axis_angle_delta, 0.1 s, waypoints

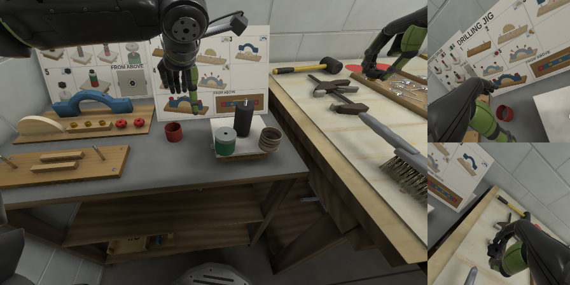R 543 -332 169, -1 0 -100, 98 22 -1, 27, tips 15 24 124, 24 67 125, 7 65 125, -10 43 55, -22 42 50. L 480 123 101, 1 0 -100, -87 -49 0, 96, tips 15 12 123, 21 -106 124, 4 -106 125, -13 -107 122, -28 -104 102. Base. Head 7 45. Camera 103 9 320, 71 9 -70, 12 -99 0

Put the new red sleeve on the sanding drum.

right position: 0.0 0.0 0.0; gripper: 1.3; thumb: 0.2 1.6 -0.4; index: -0.2 -0.9 -0.2; middle: 0.0 -0.6 -0.2; ring: 0.0 0.0 0.0; little: 0.0 0.0 0.0
left position: 0.0 2.7 -2.2; rotation: 0.08 0.02 1.00 8.0; thumb: 0.0 0.0 0.0; index: 0.0 -0.1 -0.1; middle: 0.0 0.0 0.0; ring: 0.0 0.0 0.0; little: 0.0 0.0 0.0
base: 0.0 0.0 0.0
